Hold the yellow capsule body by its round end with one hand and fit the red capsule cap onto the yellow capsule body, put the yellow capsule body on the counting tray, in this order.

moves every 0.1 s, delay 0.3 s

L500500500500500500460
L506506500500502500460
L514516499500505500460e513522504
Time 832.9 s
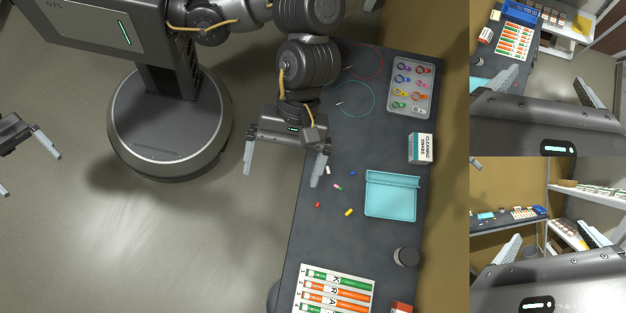C575 R400709296570510429434471431110e299737353 L521686289486576437402498519110e571651377

L524527498499508500460e518535508
L531534498499510500460e519542510
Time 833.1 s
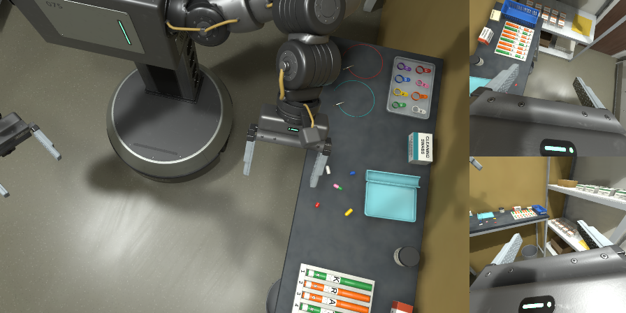C575 R400709296570509429434471431110e299737353 L522687289486576437402498520095e572652376

L534537499499512500472e518546511
L534539498499512500500e514542513
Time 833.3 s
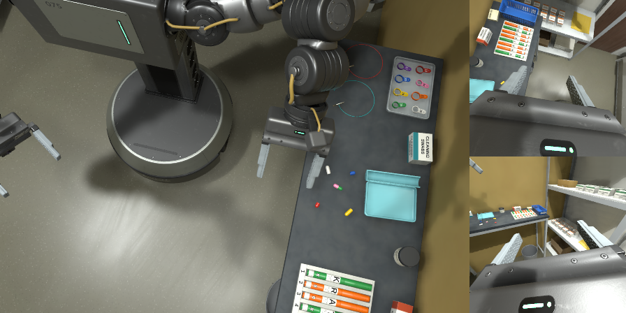C575 R400709296570510429434471431110e299737353 L527692288482576437403498526066e575660378

L534540498499512500500
L534540499500512500500
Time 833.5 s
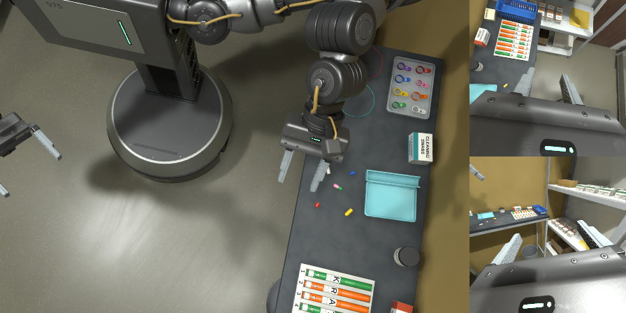C575 R400709296570510429434471431110e299737353 L534700288476575439406498534038e580670380

L536541499500512500500
L536541499499512499500
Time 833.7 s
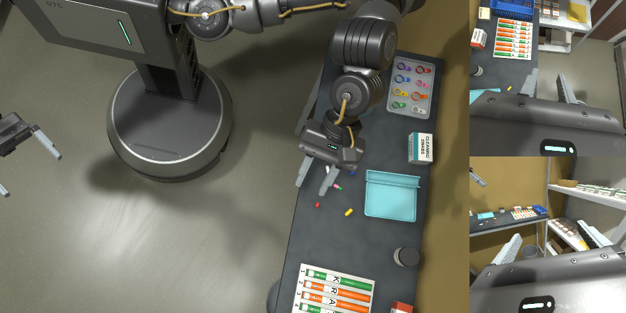C575 R400709296570510429434471431110e299737353 L542709287470575441410498543038e582677384

L536540499499512499500
L536540499499512500500
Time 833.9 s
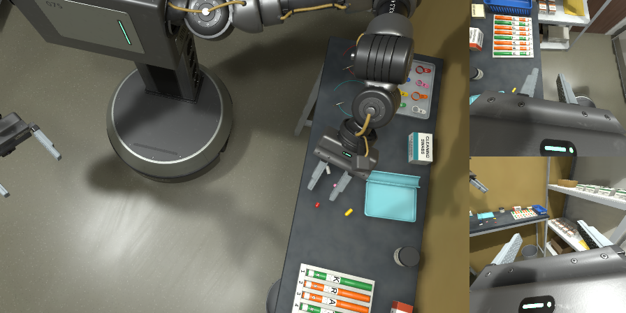C575 R400709296570510429434471431110e299737353 L549718287464575444414498551038e582680386

L535540499499512500500
L534539499499512500500
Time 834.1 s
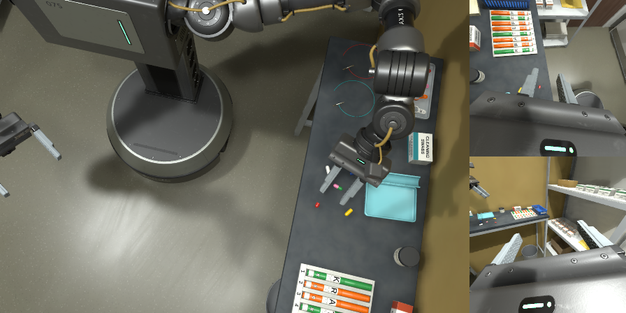C575 R400709296570510429434471431110e299737353 L557726286460574447419499559038e582681387

L531540498499510499500
L524542496499508499500
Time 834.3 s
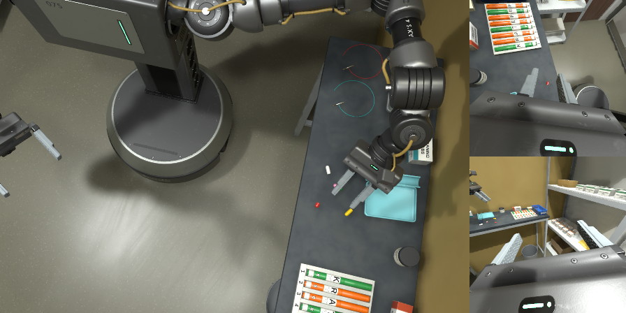C575 R400709296570510429434471431110e299737353 L565735286454574450425499566038e583682384

L515539496499506500500
L507534496500504500500
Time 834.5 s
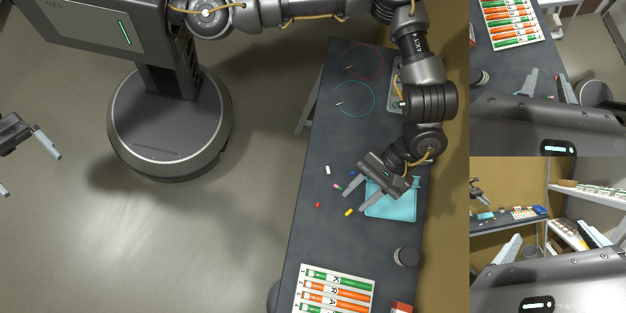C575 R400709296570510429434471431110e299737353 L570742286451573453430499571038e583682382

L502528496500502499500
L498521497
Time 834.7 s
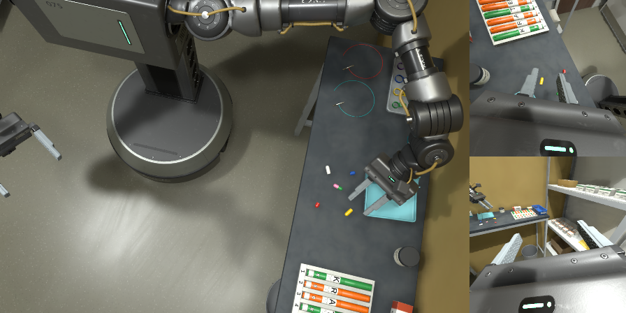C575 R400709296570510429434471431110e299737353 L575753285448573455435500576038e583685374

L498512498
hold
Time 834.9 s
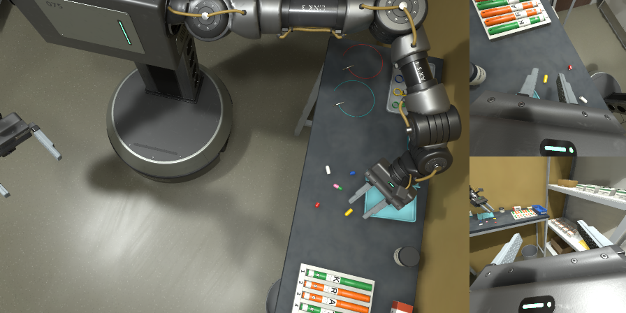C575 R400709296570510429434471431110e299737353 L576759284447573457436500577038e583688371

hold
hold
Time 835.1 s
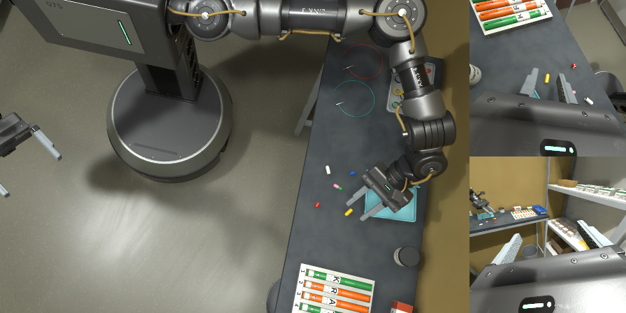C575 R400709296570510429434471431110e299737353 L576762283447573457436500577038e583689370

hold
L499506501500500500497
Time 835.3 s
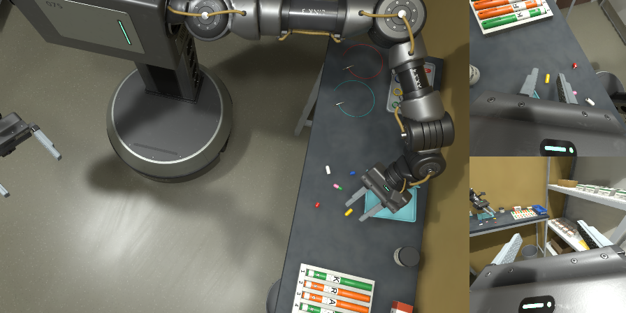C575 R400709296570510429434471431110e299737353 L576762283448573456436500577038e583689370

L498511502500500500496
L498514502
L498515502500500500497
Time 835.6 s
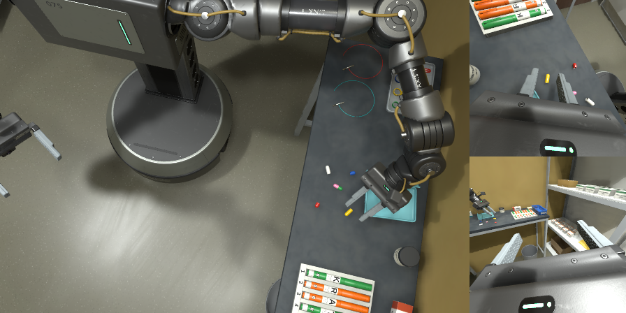C575 R400709296570510429434471431110e299737353 L576762283448573456436500577038e583689370

L498513501
L499509501500500500497
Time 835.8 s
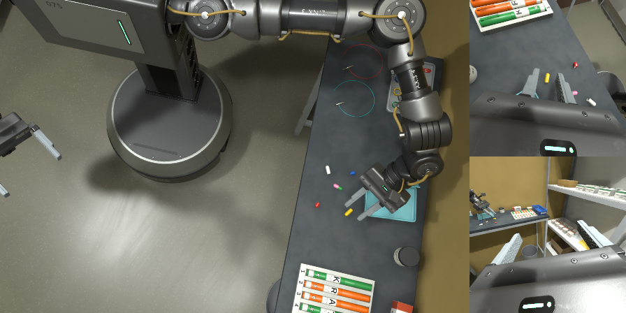C575 R400709296570510429434471431110e299737353 L575765284448573456436500577034e583690370

L500505500
L500503500500500500497
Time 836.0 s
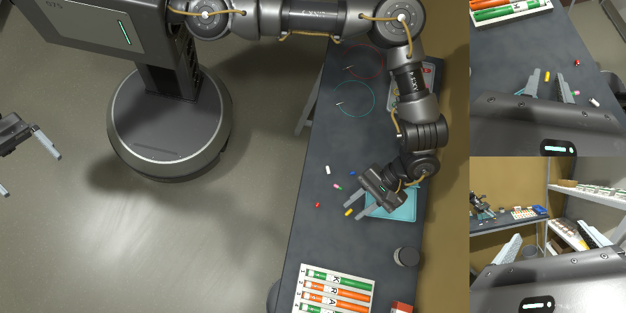C575 R400709296570510429434471431110e299737353 L575769284448573457436500577031e583691370

hold
L500500500500500500497
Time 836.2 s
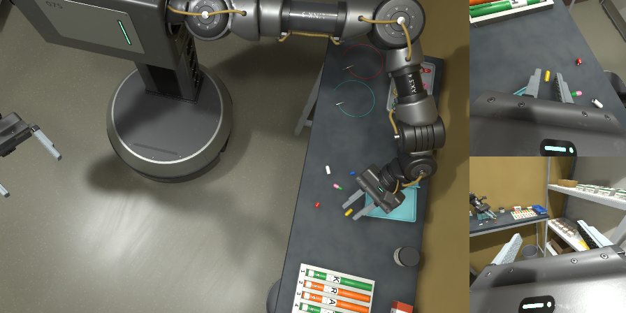C575 R400709296570510429434471431110e299737353 L575770284448573457436500577028e583691369

hold
L499499500500500500497
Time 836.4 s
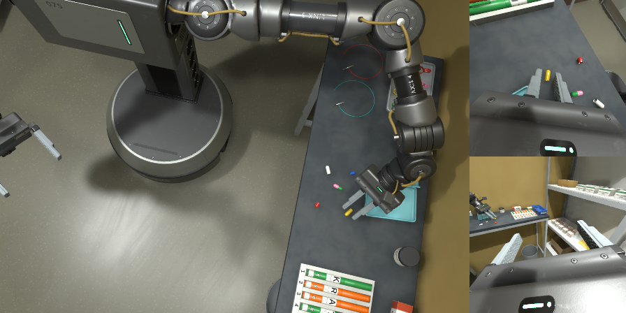C575 R400709296570510429434471431110e299737353 L575771284448573457436500577025e583691369

hold
L500500500500500500497
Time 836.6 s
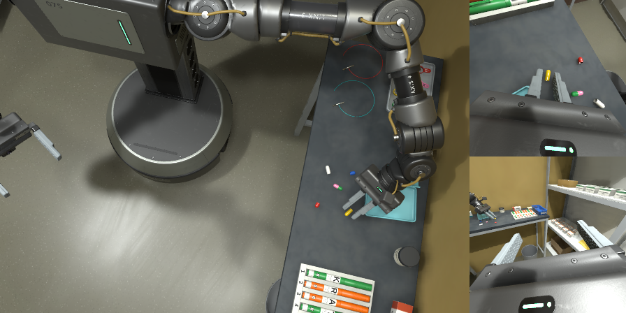C575 R400709296570510429434471431110e299737353 L575771284448573456436500577022e583691369

hold
L500500500500500500497
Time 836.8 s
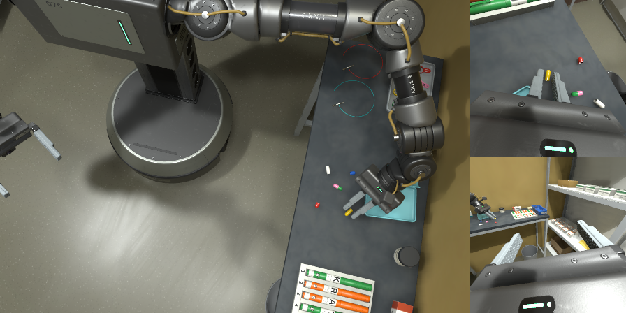C575 R400709296570510429434471431110e299737353 L574771284447573457436500577019e583691369

hold
L500499501500500500497
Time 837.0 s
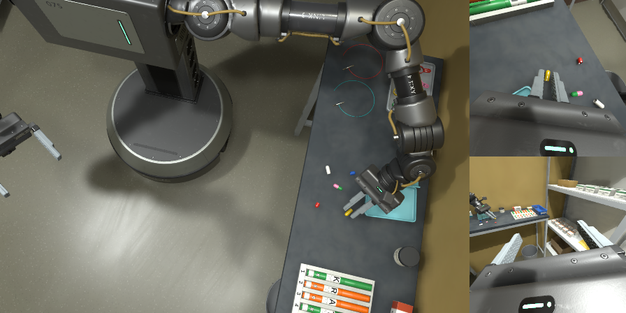C575 R400709296570510429434471431110e299737353 L575771284448573457436500577016e583691369

hold
L500500500500500500497
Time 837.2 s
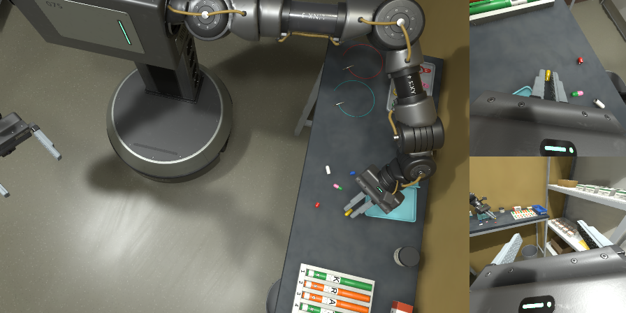C575 R400709296570510429434471431110e299737353 L575771284448573457436500577013e583691369

hold
hold
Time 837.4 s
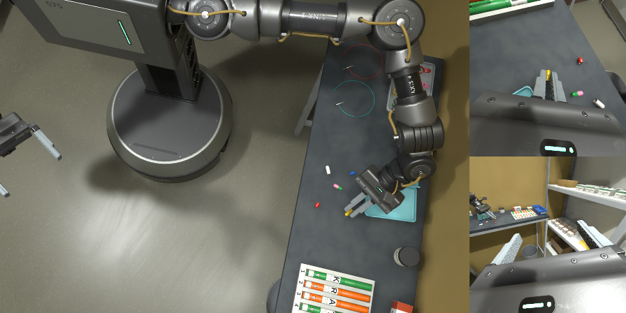C575 R400709296570510429434471431110e299737353 L575771284448573457436500577010e583691369

L500498500
L499492500e501502504
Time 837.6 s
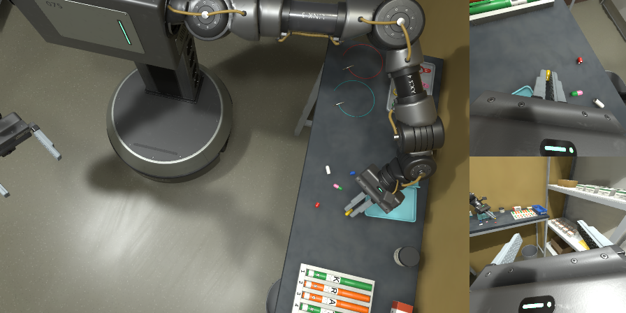C575 R400709296570510429434471431110e299737353 L575771284447573457436500577009e583691369

L499485501e499499504
L500483501
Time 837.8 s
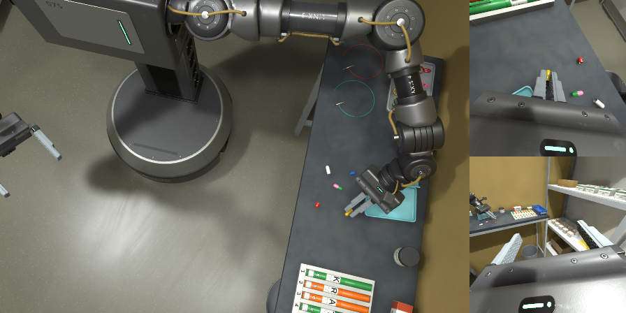C575 R400709296570510429434471431110e299737353 L575771284447573457436500577009e583691369

L500486501
L500492500
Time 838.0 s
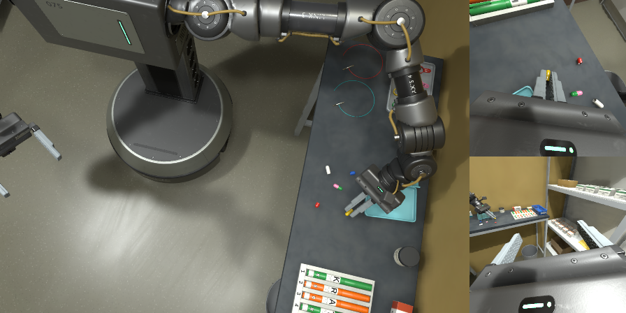C575 R400709296570510429434471431110e299737353 L574769284447573456436500577009e583691370

hold
hold
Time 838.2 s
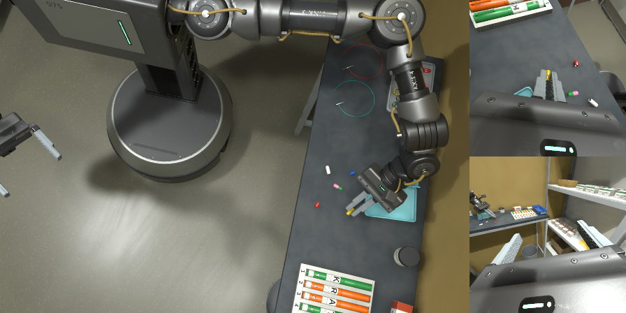C575 R400709296570510429434471431110e299737353 L575765284448573456436500577009e583690371

hold
R511508497500497503460 L494487499499501499500
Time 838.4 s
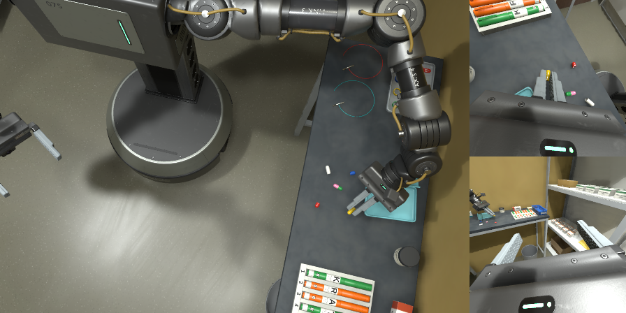C575 R400709296570510429434471431110e299737353 L575764284448573456436500577009e583690371

R523517493500495506460 L486477499498502499500
R532524489500493508460 L471480497496505498500
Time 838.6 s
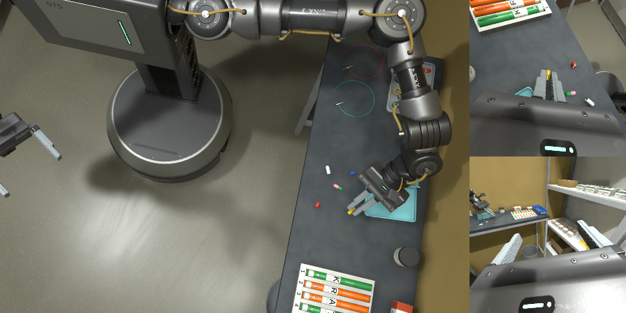C575 R400709296570510429434471431110e299737353 L575764284447573457436500577009e583690371

R538528488500491510460 L457490495494508496500
R541530487500490511460 L449497495493509496500
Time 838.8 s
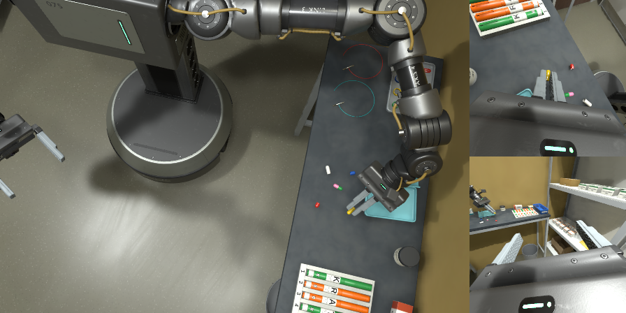C575 R405712295572513432438469428093e303739350 L572759284448573456437502578009e583688373

R542531486500490512460 L446499495493510496500
R542532486499490512471 L445499495492510496500e501507497
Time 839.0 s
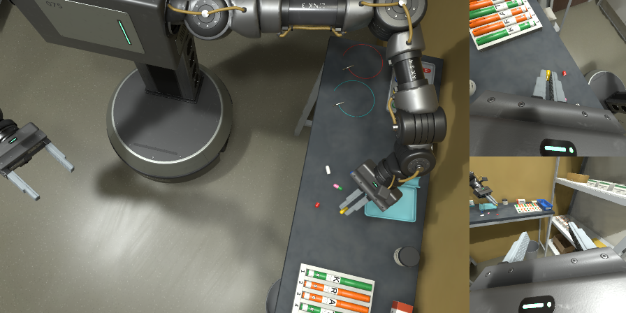C575 R413718292575518437445464425064e310741346 L563757283447573456442507581009e583687375

R543532487499490511500 L445500495492510495500e501509493
R542531487500490511500 L446500495493510495500
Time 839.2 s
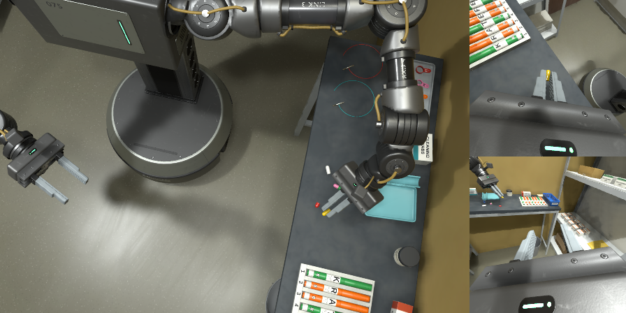C575 R420723289577523441452461422043e313742344 L554757282447572456446511584009e583687375

R541531487500490512500 L446500496493510496500
R541532486500490512500 L446500495492509496500
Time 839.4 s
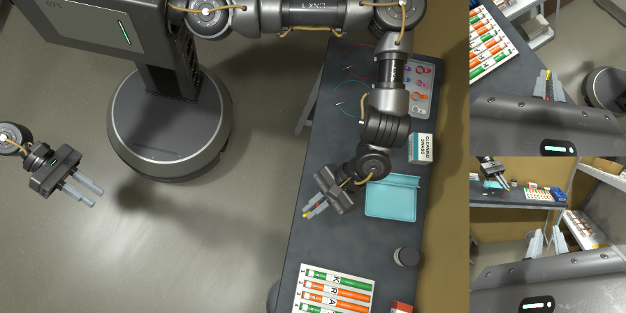C575 R431732286580531448464456418021e325743338 L539756281446571456455520587009e583690373

R541531486500491511500 L446500495492509496500
R539529487500491511500 L446499495493510496500
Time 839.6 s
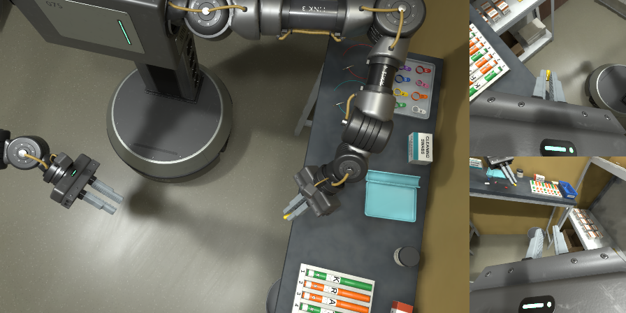C575 R440739283581538455474453415021e332742333 L528756280445571456462526589009e583691370

R537528488500491511500 L445500495493510496500
R531525489500492509500 L445500495492510495500
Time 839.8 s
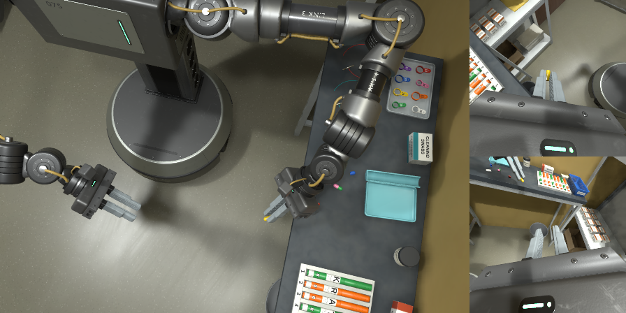C575 R449746279580545460484452414021e341739329 L516757279444570455469532589009e583694364

R526520491499494507500 L447500496492509495500
R519515493499496506500 L451499496494508496500
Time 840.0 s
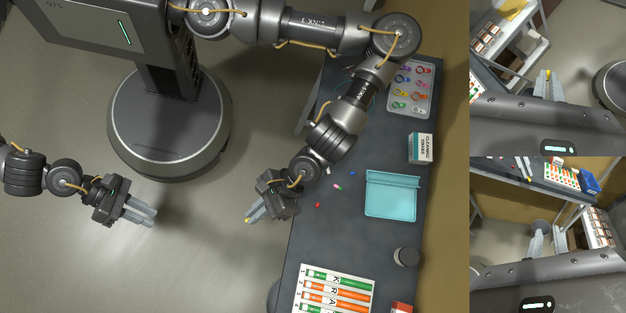C575 R458752277579551466495451413021e350736326 L504757278443570456477538590009e581697357

R514511495500497505500 L454499496495507497500
R507505497 L462501496496505498500
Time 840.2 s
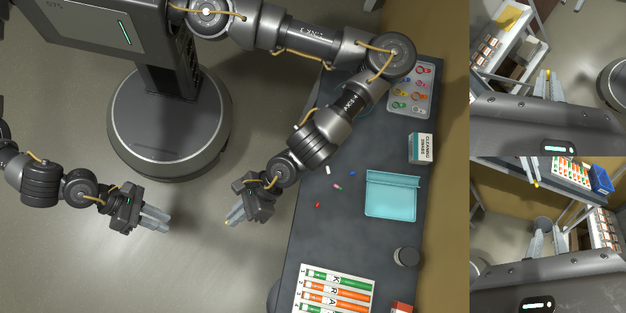C575 R464757275578555470502450413021e357733324 L493757277443569456485544588009e578701349

R502502499 L470501497
R500500500500500500500 L477500498e488504479
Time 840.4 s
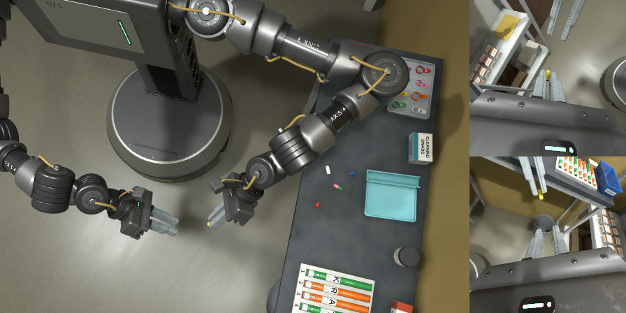C575 R467759274576558472506451413021e361731323 L482757276442569456491548587009e575706340

L484500499e492503486
L492500499e496502493
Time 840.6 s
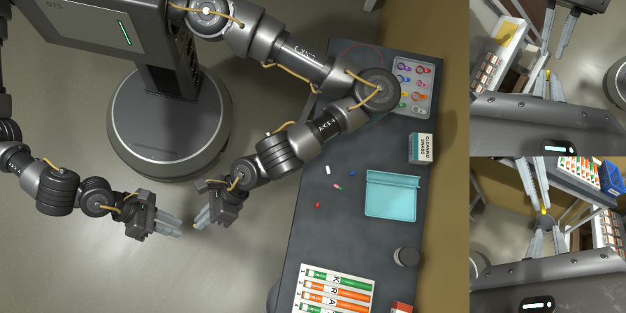C575 R468760273576559472506451413021e362731323 L476757275442569456493549587009e571708334

hold
hold
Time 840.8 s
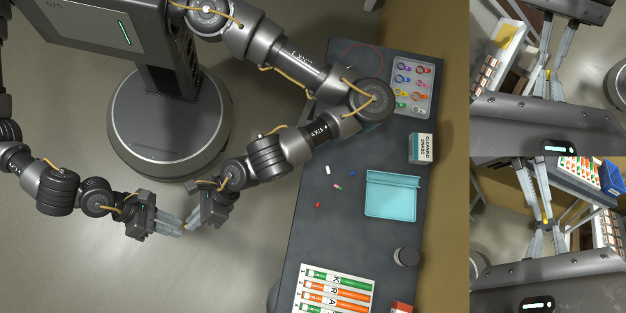C575 R468760273576559472506451413021e362731323 L473757275442568456493549587009e570708332

hold
L500500501
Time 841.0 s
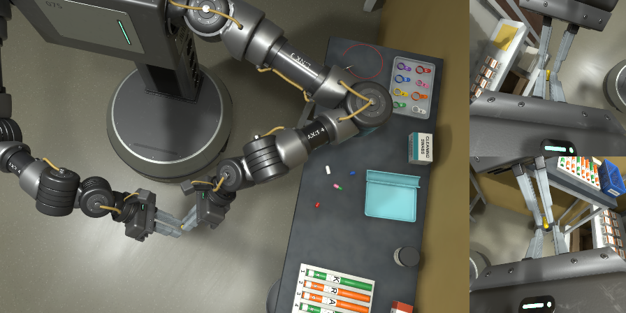C575 R468760273576559472506451413021e362731323 L471757275442568456493549587009e569709330

hold
hold
R502500501 L500500500
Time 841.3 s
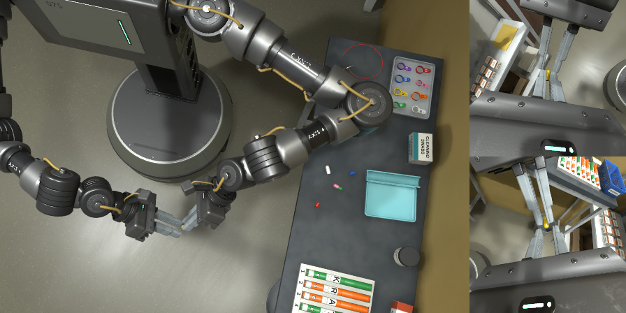C575 R468760273576559472506451413021e362731323 L472757275442568456493549587009e569709330

R505499501500499500500
R505499501
hold
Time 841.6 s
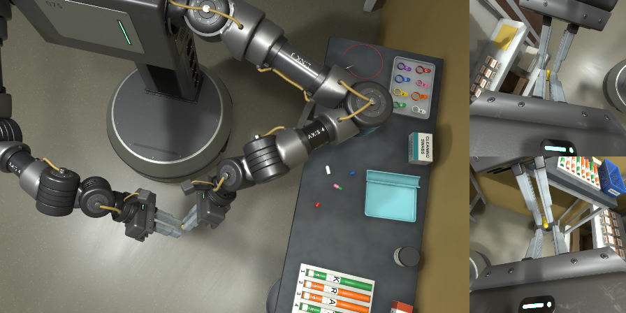C575 R468760273576559472506451413021e362731323 L472757275442568456493549587009e569709330

R501500501
R500500501500500499496
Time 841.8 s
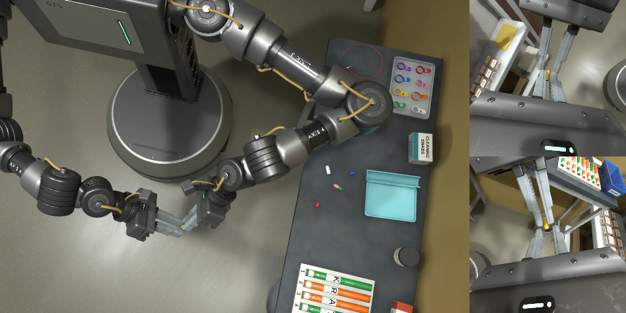C575 R469760273576559473507451413021e364730323 L472757275442568456493549587009e569709330

hold
R500499500500500500500
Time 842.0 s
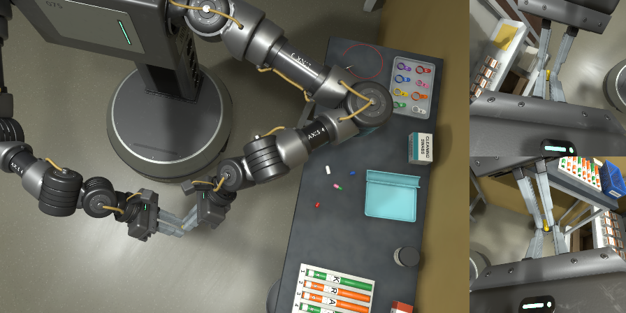C575 R469760273576559473507451413021e364730323 L472757275442568456493549587009e569709330

R500499500500500500496
hold
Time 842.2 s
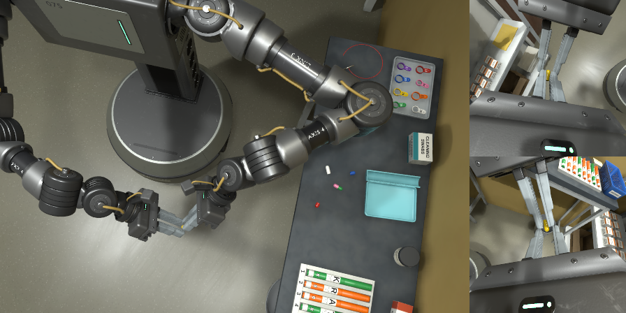C575 R469760274577558473507451413020e363731323 L472757275442568456493549587009e569709330

R500500500500500500497
hold
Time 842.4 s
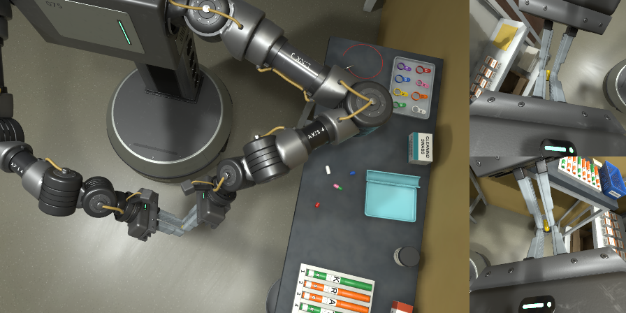C575 R469760274577558473507451413013e364730323 L472757275442568456493549587009e569709330

R500500500500500500497
hold
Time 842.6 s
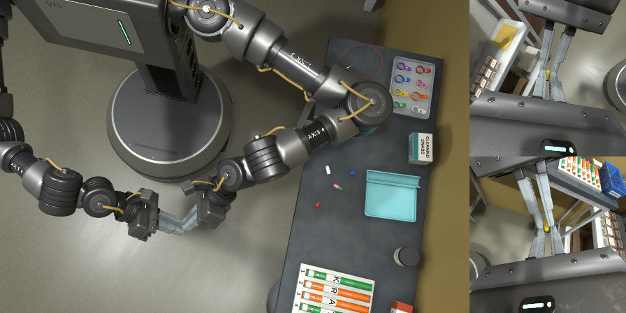C575 R469760274577558473507451413009e364730323 L472757275442568456493549587009e569709330

hold
hold
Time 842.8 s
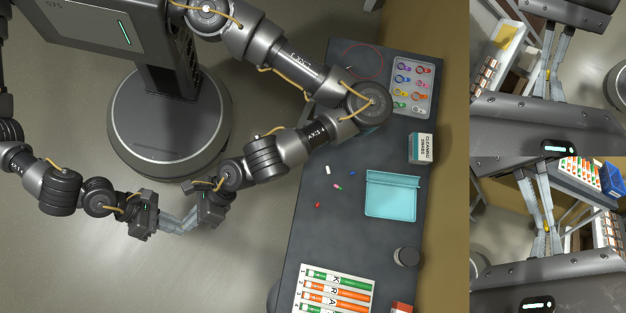C575 R469760274577558473507451413009e364730323 L472757275442568456493549587009e569709330

hold
L500500500500501500513
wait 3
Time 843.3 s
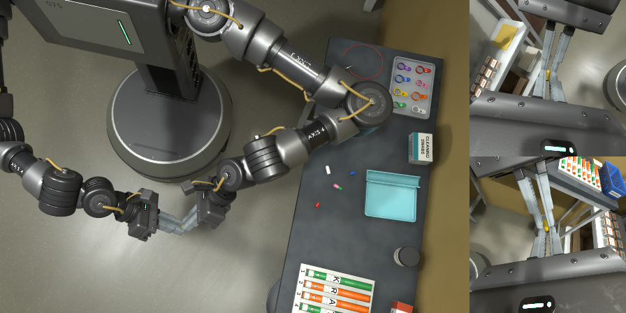C575 R469760274577558473507451413009e364730323 L472757275442568456493549587009e569709330

hold
hold
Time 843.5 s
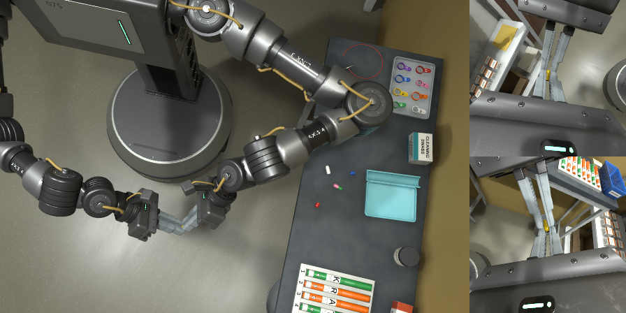C575 R469760273577558473507451413009e364731323 L472757275441568457493549587021e569709330

L506499501
L518498503
L531497505501498501500
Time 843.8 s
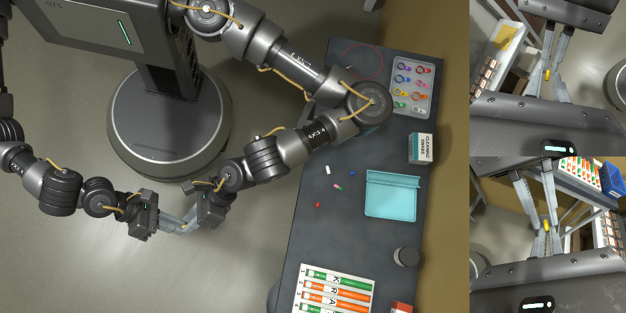C575 R469760274577558473507451413009e364730323 L472757275441568457494549587022e569709330

L541497507502494502500
L545496508504490504506
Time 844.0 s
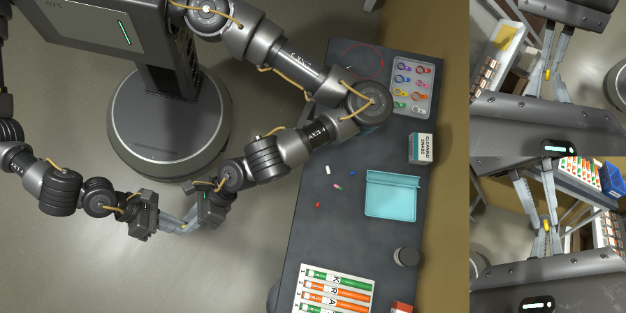C575 R469760273577558473507451413009e364730323 L474757275441569457494549587022e571708334

L544496509506487506500
L543496509506486506500
